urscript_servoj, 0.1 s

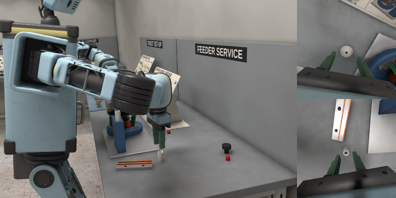R joints 82 52 -94 119 -106 81 -120, 359 -225 76, -1 0 -100, -15 99 0, 37. L joints 102 66 -124 133 69 -67 -101, 283 292 60, 0 0 -100, 14 -99 0, 66. Torso joints 515. Base. Camera 101 -1165 494, 23 94 -24, 97 -25 -6
servoj([1.4318, 0.9094, -1.6334, 2.0847, -1.8572, 1.4153, -2.0934]) # right
rq_move(168) # right
servoj([1.7793, 1.1482, -2.1720, 2.3176, 1.2090, -1.1631, -1.7608]) # left
rq_move(103) # left
set_torso([0.515])
set_base([0.000, 0.000, 0.0000])

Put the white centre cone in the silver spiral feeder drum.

servoj([1.4311, 0.9088, -1.6339, 2.0836, -1.8570, 1.4150, -2.0935]) # right
servoj([1.7611, 1.1439, -2.1790, 2.3082, 1.1885, -1.1494, -1.7555]) # left
